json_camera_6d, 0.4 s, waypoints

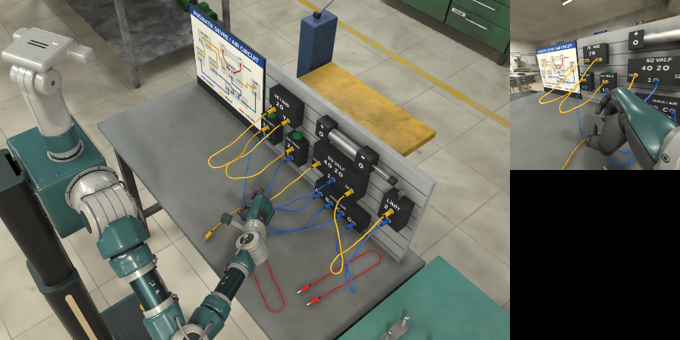R -23 97 1464, -36 -11 93, 61 -78 14, 11, tips 17 29 106, 17 65 108, 7 43 74, -10 40 66, -21 40 59. Base. Camera 1277, 0 -67 -74
{"arm": {"position": [-0.023, 0.097, 1.464], "rotation": [-0.705, -0.621, -0.344, 0.613, -0.776, 0.145], "gripper": 0.011, "thumb": [0.017, 0.029, 0.106], "index": [0.017, 0.065, 0.108], "middle": [0.007, 0.043, 0.074], "ring": [-0.010, 0.040, 0.066], "little": [-0.021, 0.040, 0.059]}, "base": [0.000, 0.000, 0.000]}

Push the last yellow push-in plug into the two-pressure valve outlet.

{"arm": {"position": [-0.056, 0.114, 1.472], "rotation": [-0.772, -0.395, -0.497, 0.207, -0.897, 0.391], "gripper": 0.011, "thumb": [0.017, 0.029, 0.106], "index": [0.017, 0.066, 0.108], "middle": [0.006, 0.043, 0.074], "ring": [-0.010, 0.040, 0.065], "little": [-0.021, 0.040, 0.059]}, "base": [0.000, 0.000, 0.001]}
